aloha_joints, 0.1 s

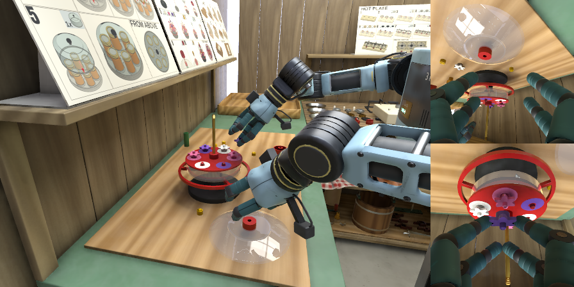R joints 74 21 -73 108 -141 92 159, 539 -2 182, 66 8 -75, -13 99 -1, 26, tips 19 -20 131, 19 22 131, -19 8 127, -19 -8 127. L joints 121 91 -126 122 -76 47 65, 466 262 146, 43 -51 -74, 77 64 0, 60, tips 19 38 131, 19 -38 131, -19 -38 131, -19 38 131. Torso joints 648. Base. Camera 427 691 427, 23 -90 -36, -97 -24 -1
[2.114, 1.580, -2.197, 2.134, -1.331, 0.816, 1.131, 0.54, 0.019, 0.038, 0.131, 0.019, -0.038, 0.131, -0.019, -0.038, 0.131, -0.019, 0.038, 0.131, 1.295, 0.370, -1.267, 1.882, -2.465, 1.612, 2.777, 0.24, 0.019, -0.020, 0.131, 0.019, 0.022, 0.131, -0.019, 0.008, 0.127, -0.019, -0.008, 0.127, 0.648, 0.000, 0.000, 0.000]

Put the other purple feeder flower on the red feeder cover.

[2.114, 1.580, -2.196, 2.135, -1.330, 0.816, 1.131, 0.54, 0.019, 0.038, 0.131, 0.019, -0.038, 0.131, -0.019, -0.038, 0.131, -0.019, 0.038, 0.131, 1.307, 0.208, -1.295, 1.660, -2.494, 1.514, 2.720, 0.11, 0.019, -0.011, 0.128, 0.019, 0.008, 0.126, -0.019, 0.007, 0.126, -0.019, -0.007, 0.126, 0.648, 0.000, 0.000, 0.000]
